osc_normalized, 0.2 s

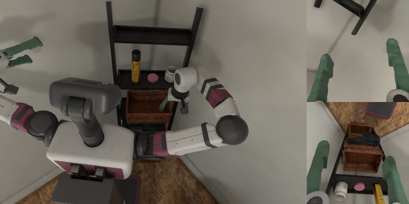R 270 -287 1347, 0 0 -100, 0 100 0, 100. L 240 224 1609, 88 -39 -26, 6 65 -76, 100. Camera -183 -171 2012, 58 -2 -81, 9 -99 10

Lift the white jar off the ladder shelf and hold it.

[0.000, 0.000, 0.000, 0.000, 0.000, 0.000, -1.00, -0.106, -0.111, 0.130, -0.164, -0.150, -0.055, -1.00]
